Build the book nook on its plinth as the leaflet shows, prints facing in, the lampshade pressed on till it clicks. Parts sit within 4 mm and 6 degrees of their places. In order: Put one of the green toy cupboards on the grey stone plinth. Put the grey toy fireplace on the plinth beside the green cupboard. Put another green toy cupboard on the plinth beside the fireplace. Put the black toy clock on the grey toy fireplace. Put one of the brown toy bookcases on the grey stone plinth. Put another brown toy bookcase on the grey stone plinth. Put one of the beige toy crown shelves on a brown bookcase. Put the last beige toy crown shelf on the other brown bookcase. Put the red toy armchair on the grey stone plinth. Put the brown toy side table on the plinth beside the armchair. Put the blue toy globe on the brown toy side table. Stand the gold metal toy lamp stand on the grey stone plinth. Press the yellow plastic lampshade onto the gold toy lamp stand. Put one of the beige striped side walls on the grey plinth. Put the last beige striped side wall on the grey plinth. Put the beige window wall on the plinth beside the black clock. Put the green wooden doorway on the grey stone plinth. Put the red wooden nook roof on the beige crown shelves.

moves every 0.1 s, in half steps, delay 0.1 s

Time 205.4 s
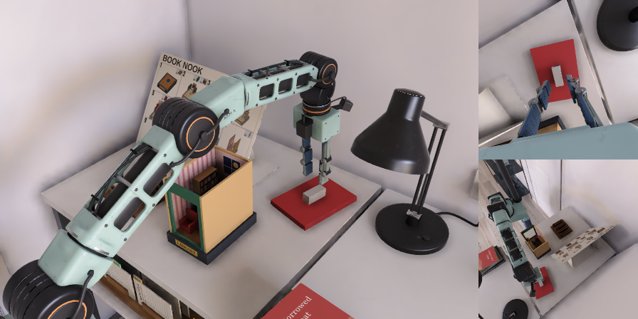C534 R548677491506600504562499421040e478604430

R500522500
hold
hold
hold
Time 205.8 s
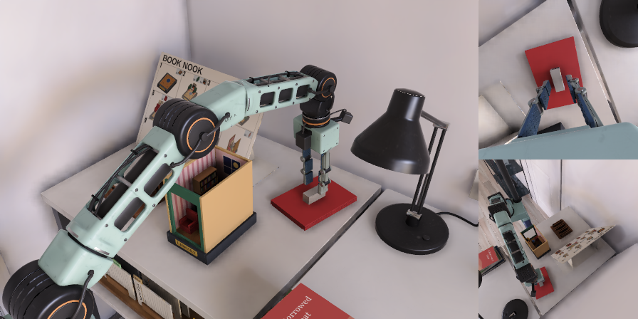C534 R548682491507600504560500420040e478605430

R499510502
R498522504
R498530504
R499530502
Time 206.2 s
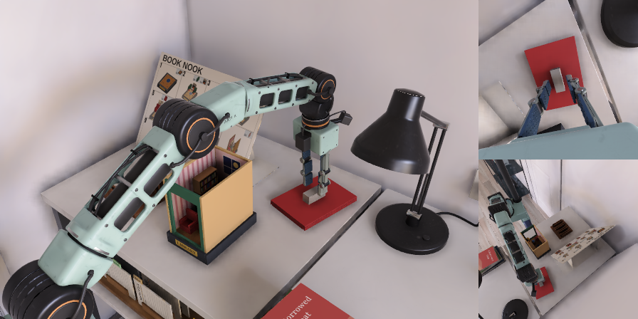C534 R548684491507600504560500420040e478606430

R500524500e496504503
R500518500e496504505
Re496502503
R500502500502500501500
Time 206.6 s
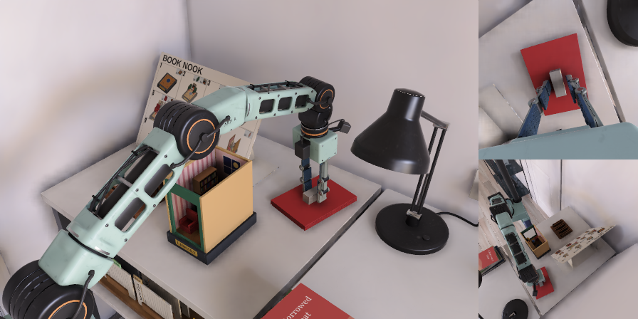C534 R548690491507600504560500420040e478607431

hold
hold
R500500500500500500460
R500500500
